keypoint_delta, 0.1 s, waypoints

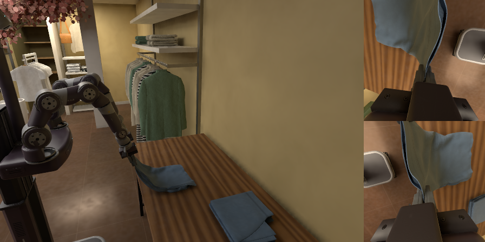R -288 685 1090, 22 96 15, 92 -26 30, 8. L -342 686 1235, 26 97 2, -92 25 -31, 7. Base. Camera 877, 0 36 93, 100 1 0

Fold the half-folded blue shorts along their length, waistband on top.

R506477505488502490481508488 L510478500484501500477507497 B500501499
